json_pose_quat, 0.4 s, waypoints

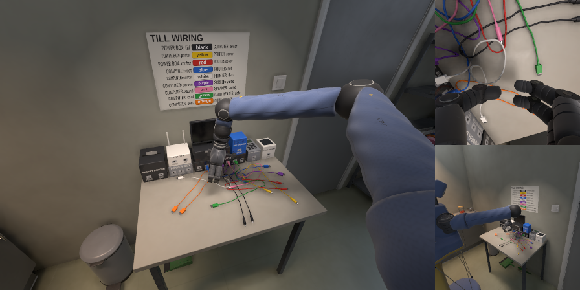R 775 -204 890, -4 18 -98, -93 35 10, 21, tips 0 -23 158, 15 21 160, -15 21 160. Base. Head -17 32. Camera 143 -33 1499, 81 -24 -54, -29 -96 0
{"arm": {"position": [0.775, -0.204, 0.890], "rotation": [0.036, -0.563, 0.821, 0.087], "gripper": 0.021, "thumb": [0.000, -0.023, 0.158], "index": [0.015, 0.021, 0.160], "middle": [-0.015, 0.021, 0.160]}, "base": [0.000, 0.000, 0.000], "head": [-0.296, 0.561]}

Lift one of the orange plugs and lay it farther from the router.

{"arm": {"position": [0.723, -0.105, 0.893], "rotation": [0.040, -0.787, 0.609, 0.091], "thumb": [0.000, -0.022, 0.158], "index": [0.015, 0.022, 0.160]}}
